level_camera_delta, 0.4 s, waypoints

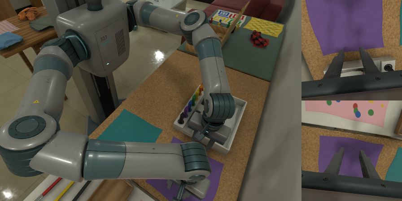R 94 636 147, 0 100 1, -84 0 55, 45. L 199 636 306, 0 100 0, -84 0 55, 45. Base. Camera 711, 0 76 66, 100 0 0

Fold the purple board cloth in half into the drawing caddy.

R498507496499500500500 L498507496500501500500 B500501500
